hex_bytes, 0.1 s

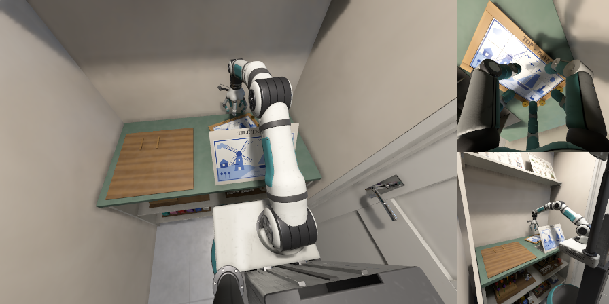R 43 630 744, 1 100 1, 98 -1 21, 72, tips 0 -45 147, 43 -14 146, 26 35 147, -25 35 147, -42 -14 147. Base. Head -8 56. Camera 778, 0 83 56, 100 0 0

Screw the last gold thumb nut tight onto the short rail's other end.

83270F77F80080080069E8007D480182C7F180081B8258017E68258017D17F1801800800800800800
